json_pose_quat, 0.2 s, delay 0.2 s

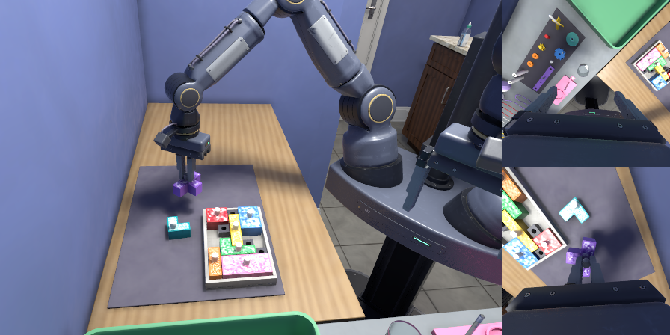R 452 -448 115, 0 0 -100, 43 -90 1, 13. L 430 116 334, 0 0 -100, 0 -100 0, 110. Base. Camera 871 143 627, -62 -55 -56, -70 71 7
{"right": {"position": [0.452, -0.448, 0.115], "rotation": [0.003, 0.976, 0.219, 0.001], "gripper": 0.013}, "left": {"position": [0.430, 0.116, 0.334], "rotation": [0.001, -1.000, 0.000, 0.001], "gripper": 0.110}, "base": [0.000, 0.000, 0.000]}

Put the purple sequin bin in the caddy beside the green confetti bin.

{"right": {"position": [0.477, -0.344, 0.115], "rotation": [-0.001, 0.891, 0.454, 0.000], "gripper": 0.000}, "left": {"rotation": [0.000, -1.000, 0.000, 0.000]}}
